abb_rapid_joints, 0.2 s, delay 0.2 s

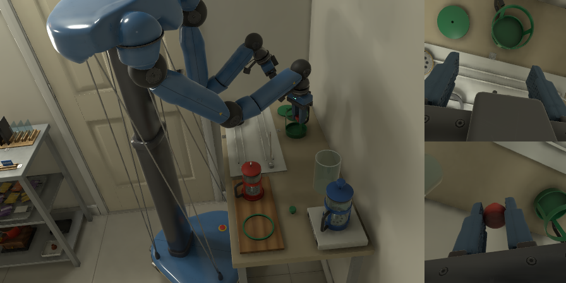R joints -42 36 74 0 -110 -7, 493 155 231, 0 0 -100, -76 65 0, 26. L joints 26 -9 143 0 -110 -5, 374 358 282, 38 18 -91, 37 -93 -3, 88. Torso joints 845. Base. Camera 573 -1070 1136, -28 72 -63, 96 26 -12
T_ROB_R: MoveAbsJ [-41.9,36.1,73.7,-0.1,-109.8,-7.3], vmax, fine, tool0;
T_ROB_R: g_MoveTo 26.3;
T_ROB_L: MoveAbsJ [25.9,-9.0,143.4,0.1,-109.6,-4.8], vmax, fine, tool0;
T_ROB_L: g_MoveTo 87.5;
Set_torso [845.0];
Set_base [0.0,0.0,0.0];

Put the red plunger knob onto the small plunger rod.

T_ROB_R: MoveAbsJ [-42.0,34.8,76.7,-0.1,-111.0,-7.3], vmax, fine, tool0;
T_ROB_R: g_MoveTo 0.0;
T_ROB_L: MoveAbsJ [25.4,-10.0,145.0,-0.2,-109.8,-4.5], vmax, fine, tool0;
Set_base [-32.0,-18.0,-3.4];
